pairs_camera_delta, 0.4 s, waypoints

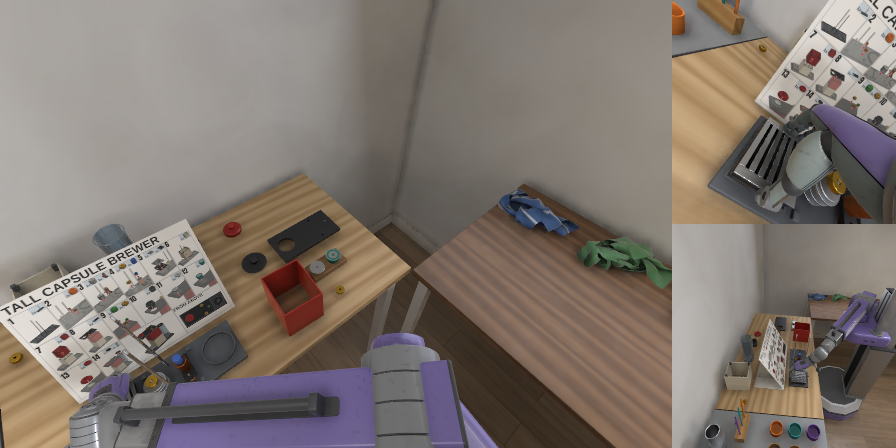R -507 428 753, -4 68 73, -63 -58 51, 91, tips 16 -8 122, 22 98 121, 4 97 123, -12 97 120, -28 92 103. Base. Camera 894, 0 -66 -75

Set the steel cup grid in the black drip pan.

position x=+0 y=+3 z=+1 grip=-14 thumb thumb_x=-1 thumb_y=+7 thumb_z=+1 index index_x=+0 index_y=-2 index_z=+0 middle middle_x=+0 middle_y=-2 middle_z=+0 ring ring_x=+0 ring_y=-1 ring_z=+0 little little_x=+0 little_y=+0 little_z=+0 | base forward=+0 left=+0 turn_left=+0.0
